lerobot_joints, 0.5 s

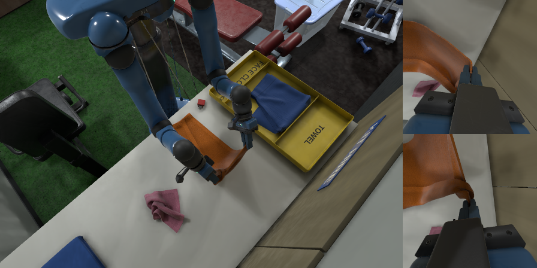R joints 11 29 112 16 -112 -91, 622 -260 224, 50 16 -85, 86 -5 50, 5. L joints -26 29 106 2 -94 116, 621 -56 223, 58 -32 -75, 81 10 58, 7. Torso joints 626. Base. Camera 783 -437 1206, -31 26 -91, 70 71 -4
{"right_j1.pos": 10.6, "right_j2.pos": 29.0, "right_j3.pos": 111.8, "right_j4.pos": 15.6, "right_j5.pos": -111.5, "right_j6.pos": -90.7, "right_grip.pos": 5, "left_j1.pos": -25.8, "left_j2.pos": 29.1, "left_j3.pos": 106.1, "left_j4.pos": 2.1, "left_j5.pos": -94.1, "left_j6.pos": 116.5, "left_grip.pos": 8, "t1.pos": 626.3, "forward.pos": 0.0, "left.pos": 0.0, "turn_left.pos": 0.0}

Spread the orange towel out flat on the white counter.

{"right_j1.pos": 10.5, "right_j2.pos": 29.6, "right_j3.pos": 110.2, "right_j4.pos": 15.3, "right_j5.pos": -111.1, "right_j6.pos": -90.9, "right_grip.pos": 0, "left_j1.pos": -25.4, "left_j2.pos": 29.6, "left_j3.pos": 104.7, "left_j4.pos": 2.7, "left_j5.pos": -93.5, "left_j6.pos": 116.4, "left_grip.pos": 8, "t1.pos": 622.8, "forward.pos": -0.1, "left.pos": 0.0, "turn_left.pos": 0.0}
